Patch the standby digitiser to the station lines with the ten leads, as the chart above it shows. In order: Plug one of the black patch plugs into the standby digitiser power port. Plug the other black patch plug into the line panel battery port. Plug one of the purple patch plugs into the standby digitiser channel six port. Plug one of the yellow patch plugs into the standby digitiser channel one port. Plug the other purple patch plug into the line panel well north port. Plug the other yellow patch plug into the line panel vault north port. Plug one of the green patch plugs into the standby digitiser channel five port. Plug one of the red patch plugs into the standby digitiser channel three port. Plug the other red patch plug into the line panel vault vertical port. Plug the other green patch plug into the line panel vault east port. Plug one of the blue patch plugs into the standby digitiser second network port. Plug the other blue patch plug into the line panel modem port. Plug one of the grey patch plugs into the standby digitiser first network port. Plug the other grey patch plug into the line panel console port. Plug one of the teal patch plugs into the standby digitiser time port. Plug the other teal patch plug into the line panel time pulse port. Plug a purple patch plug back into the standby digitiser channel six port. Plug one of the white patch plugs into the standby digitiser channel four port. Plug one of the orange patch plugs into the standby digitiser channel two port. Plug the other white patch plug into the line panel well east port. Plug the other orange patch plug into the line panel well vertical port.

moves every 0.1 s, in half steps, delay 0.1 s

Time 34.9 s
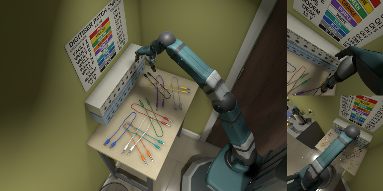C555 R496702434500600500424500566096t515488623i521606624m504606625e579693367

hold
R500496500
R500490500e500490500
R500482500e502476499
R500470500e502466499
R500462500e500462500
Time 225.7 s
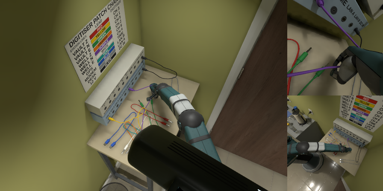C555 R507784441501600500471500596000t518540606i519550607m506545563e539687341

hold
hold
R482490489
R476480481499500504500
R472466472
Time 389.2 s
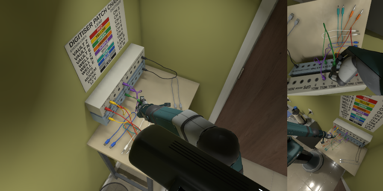C555 R482726395468518593478594475003t518534606i518558609m507545562e537632298

R423524534509484496500
R442516526504490499500
R461510517
R480504507502498501500t501515492i504484489
Rt500510495i503488492
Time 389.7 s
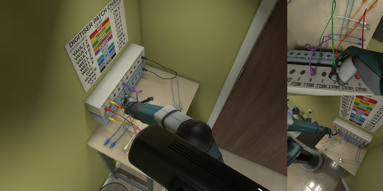C555 R466731402458513590484596478003t518534606i518558609m507545562e530639305

Rt499507497i502491495m500501499
hold
R500500500500500500500
Rt502506497m500500501
hold
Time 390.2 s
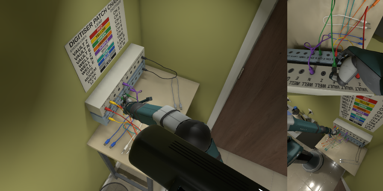C555 R465731402458513590484596479003t516534606i519558609m507546562e529640305

hold
hold
hold
hold
hold
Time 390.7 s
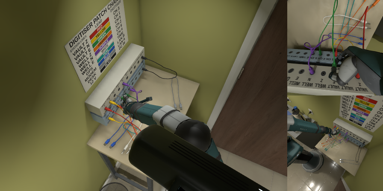C555 R465731402458513590484596479003t518534606i519558609m507546563e529640305

hold
R500500500498500499500
R496500499490502497500
R492500500483504495500
R491498502479506493500
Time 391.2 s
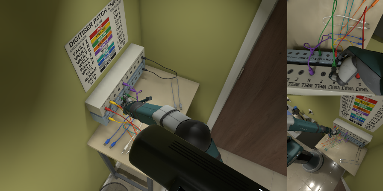C555 R465732402458516590485596476003t518534606i519558609m507546563e529640305

R491498504481506493500
R491500504488504497500
R493500504
R493498504
R493500504t500509496i501491495
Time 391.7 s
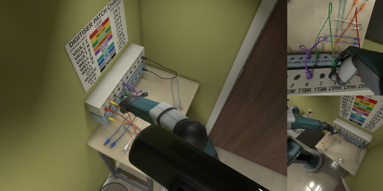C555 R462732403463529588487592464003t518534606i519558609m507546563e527642307

R495500503
hold
hold
hold
hold
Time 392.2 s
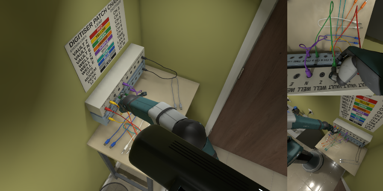C555 R461732404463529588487592464003t518534607i518558609m507546563e527643307

hold
hold
hold
hold
hold
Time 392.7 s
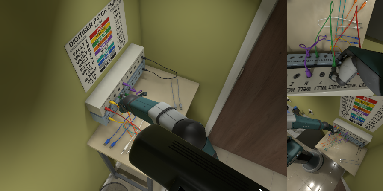C555 R461732404463529588487593464003t518534607i518558609m507546563e527643307

hold
R498500501511490497500
R495502503522480495500
R495504503526478494500
R493502502524480494500
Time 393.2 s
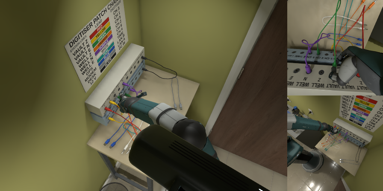C555 R460732404455521587493596473003t518534607i518558609m507546563e527642307

R490502506516488496500t501510495i502489494
R485500509i502490494
R480500511500498500500t501511494i503488493
R479500511t501513493i503487492
R478500513t501515493i502485492
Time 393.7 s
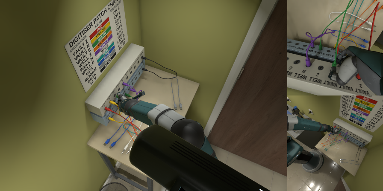C555 R457732405448514584497598482003t519534606i522557608m507546563e526644308

R478500515500498500500t501516492i499484491
R479500511t501518490i503483489
hold
hold
hold
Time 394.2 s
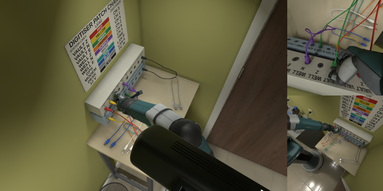C555 R454732406447514584497598482003t519534606i519557608m507546563e524646309

hold
hold
R498500501t500516491i502485490m500499501
R501500498t500508496i501494495m500499505
R502500499t499498499i499504498m500498508
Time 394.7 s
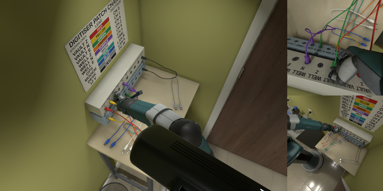C555 R454732406447514584497598482003t519534606i520557608m507545563e524645309

R504500499t499495500i498508499m499500506
R508500492t499494501i498509500m499500508
R513498483t499495501m499500507
R525496469t499498500i499502500m500500507
R535492460
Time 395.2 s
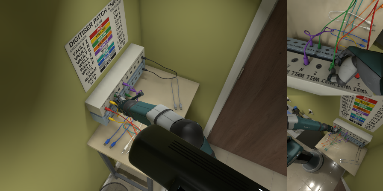C555 R456732403447514584497598482013t518527607i518567607m506544575e525644307

R541492455t500501500i500499500
R536494458m500500501
R521496474m500500499
Rm500500498
hold
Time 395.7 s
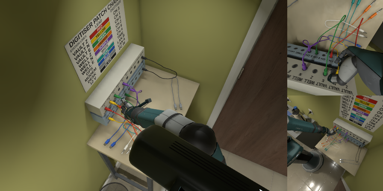C555 R464730394447514584497598482012t517528607i517566608m506544577e531636301

Rm500500498
R502500501
hold
hold
R507484489490512508500
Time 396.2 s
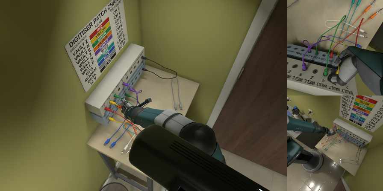C555 R464730394447514584497598482011t517528607i517566607m506544575e531636301

R516466477479524515500
R525448461467538523500
R525440451457550530500
R518454445454558534500
R511474443453562531500
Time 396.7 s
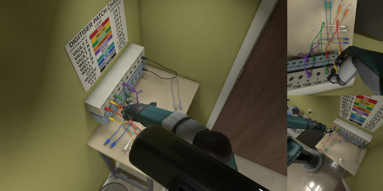C555 R471719385473530591468587462011t517528607i517566607m506544575e537630292

R502494445453562531500
R492508444455564530500
R486520443458564528500
R484530444458566526500
R482536444459566524500
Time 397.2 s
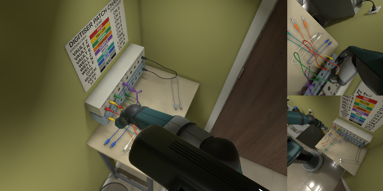C555 R471722369511565575423554465011t517528607i517566607m506544575e539627286

R476540442460568525500
R476542442463568523500
R477542445464564520500
R482534456472550513500
R487522470481536510500
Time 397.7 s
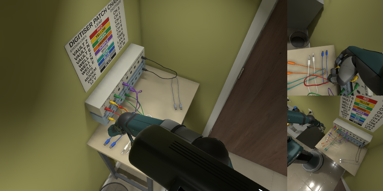C555 R467734353531589533405530506011t517528607i517566607m506544575e534629287

R492510482490518506500
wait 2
R500500500500500500500
Ri500500501
Rt501497504i499504506
Rt500487513i497516515
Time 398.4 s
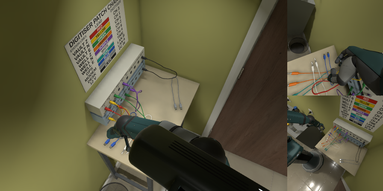C555 R466736349531592524405528516011t517528607i517566608m506544575e532630287

Rt500474517i497530516
Rt499466513i499534509
Rt500474505
Rt498485499
Rt498493498
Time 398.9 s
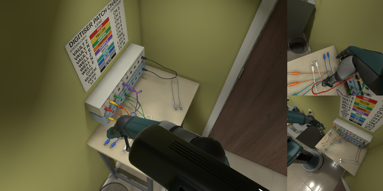C555 R466736349531592524405528516064t517494625i515604624m506544575e532630287

Rt498496499
hold
hold
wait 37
R489518512497516505500t500515501i500489501
R475538526493532513500t500517501i500487501
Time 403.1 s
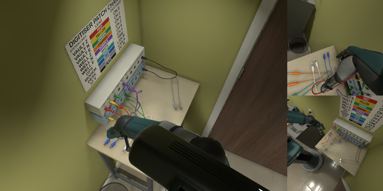C555 R465737350531592523405527517071t515488623i515604624m506544575e532630287

R458564543486550521500t500515501i500488501
R447584552485562527500t500512500i500489500
R447594552486560529500t500514500i500488500
R451594545491550529500t500513500i500490500
R458594535497534526500t500511500i500489500
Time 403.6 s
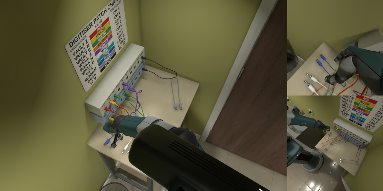C555 R453757361515599498420514559036t515512624i515583626m506544575e520642300

R464590526505518522500t500509500i500488500
R475572516508508517500t500508500i500488500
R485550509508502510500t500508500i500494500
R493524502505500505500t500503500i500495500
Rt500503500
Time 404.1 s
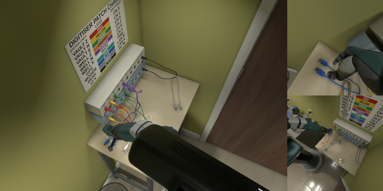C555 R445777366501600500427501569016t515525625i515569626m506544575e511657309

Rt500502499i500494499m500500499
Rt499500500i500498500
R501504496t500501500
R507520481500498500500i500501500
R510536468t500501500m500500501
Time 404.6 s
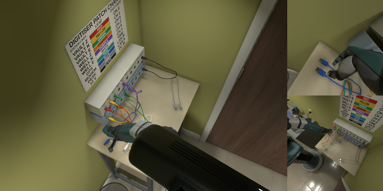C555 R445778365500600500427500568012t515527624i515565626m506544574e510658309

R508536477502498501500
R502528492
R501524498500500500500
R501522498
R501514498
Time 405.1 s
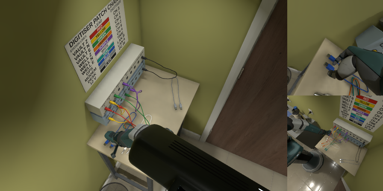C555 R446786362500600500426500567012t515527624i515565625m506544575e508661310

hold
hold
Rt500505500i500496500
hold
Rt500505500i500495500
Rt500505500i500495500
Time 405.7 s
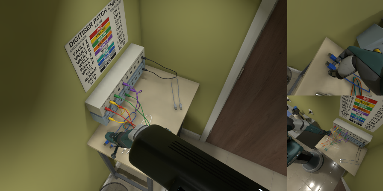C555 R446787361500600500426500567006t515532624i516562625m506544575e507663311

Rt500504500i500495500
Rt500505500
Rt500503499i501496499m500500499
Rt500507497i501493497m500500497
Rt501510496i502489496
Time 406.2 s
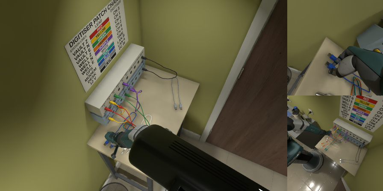C555 R446787362500600500426499567003t515534625i516559626m506544574e507662311

Rm500500497
Rt501511497m500500497
Rm500500497
Rm500500497
hold
Rm500500497
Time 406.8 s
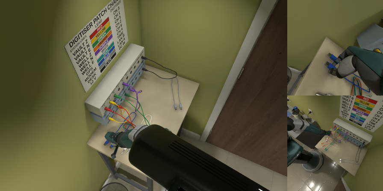C555 R446787362500600500426500567002t515534624i516559625m506544568e507663311

R500500500499502502500
R501500502494514509500
R503500503486528515500m500500497
R506502502483532518500
R506502502485532519500
R506502502486532521500m500501498
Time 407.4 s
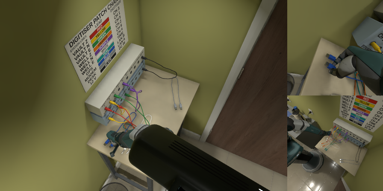C555 R446787362490599493439499579002t515535624i516559625m507544564e508663311

R506502502488532524500
R506504502488530524500
R506506500490530524500
R507506498491528527500
R507508498492528529500t503509497
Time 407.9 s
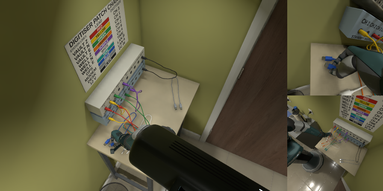C555 R446787362465593488465499594002t514535624i516559625m507545563e509663312

R507508498492526529500
R507510498492524529500
R504510499496522532500
R505510497497522534500
R507510498497520534500
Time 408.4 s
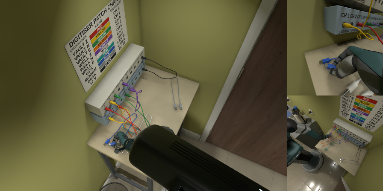C555 R447788362438578494489499599002t516535624i516559625m507545563e508667314

R505510497498516532500
R502508499499510520500
hold
hold
R500504500500500500500
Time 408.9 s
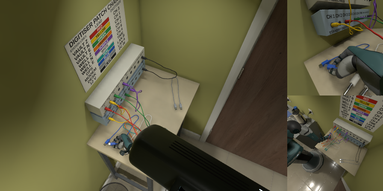C555 R447788362422563501501500600002t516535624i516559625m507545563e506673316

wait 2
Rt501513496i502487495m500500501
Rt502522492i504478490
Rt503529488i505471486
Rt503529487
hold
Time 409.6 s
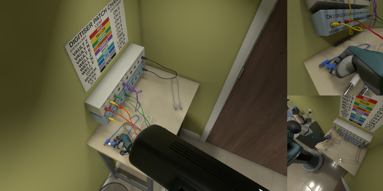C555 R447788362422562501502500600001t516535624i516558625m507545563e506673316

Rm500500499
Ri505471485
hold
hold
R502496499
R505486497
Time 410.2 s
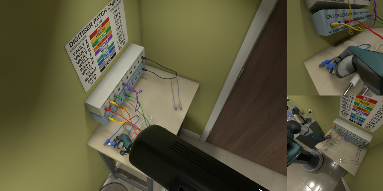C555 R447788362422562501502500600001t516536624i516558625m507545563e506673316

R513474491501500498500
R523468481499500496500
R539468469497500495500
R554472460496500493500
R565478455495500488500
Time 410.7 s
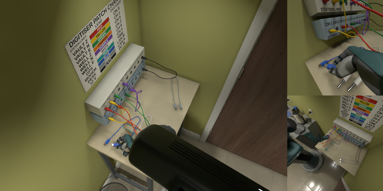C555 R455781356424565500502501600001t516536624i516558625m507545563e509664314

R572484455493500488500
R576488454491502485500
R580492455490502483500
R585494460488504482500
R589494469486508482500
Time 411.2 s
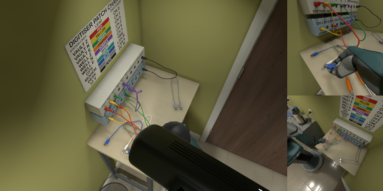C555 R476778344433574497505509600001t516536624i516558625m507545563e518652310

R589494490479512478500
R588496510474516475500
R587496533488520489500
R583498553510524503500
R573500569512524503500
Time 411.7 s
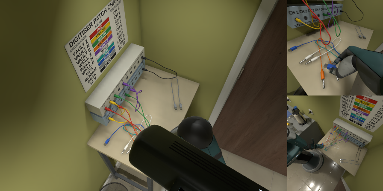C555 R500776346443582496521520596001t516536624i516558625m507545563e531642309

R562500578506522502500
R557500583504522501500
R556500585504520501500
R554498586504518499500
R553496584506516502500
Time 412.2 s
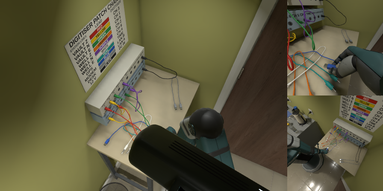C555 R515776368442581512540515591001t516536624i516558625m507545563e541645317

R551494581508516502500
R552494580506516502500
R551492581506514502500
R549492581508512500500
R548492577508512500500
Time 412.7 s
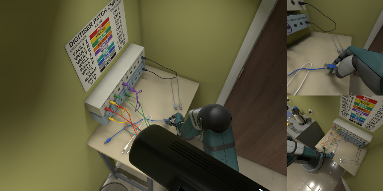C555 R528774391444579524552511585001t516536624i516558625m507545563e549648323

R547490574508512500500
R545486574508510500500
R544484571508510500500
R542482569508510500500
R541482566506508500500
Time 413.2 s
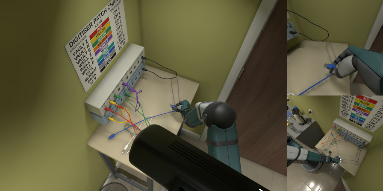C555 R539771412446576535560505580001t516536624i516558625m507545563e555653328

R541480566506508500500
R539478564506508502500
R538474560506508502500
R534470559506506500500
R535472557504504499500
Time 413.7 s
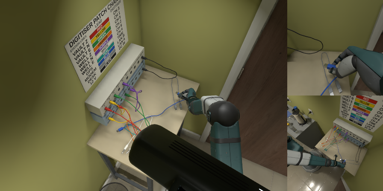C555 R548765430448574543565502576001t516536624i516558625m507545563e560657331

R533474554502504499500
R524478541504504501500
R518484527
R511492513
hold
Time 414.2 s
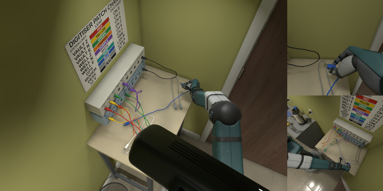C555 R555759441450573546568500574001t516536624i516558625m507545563e563659333

R502500499500500500500
hold
hold
hold
hold
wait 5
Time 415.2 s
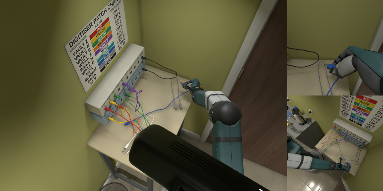C555 R555759441450573546568500573001t516536624i516558625m507545563e563660333

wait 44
Rt503527488i505470484
hold
hold
hold
hold
hold
hold
hold
hold
hold
hold
hold
hold
hold
hold
hold
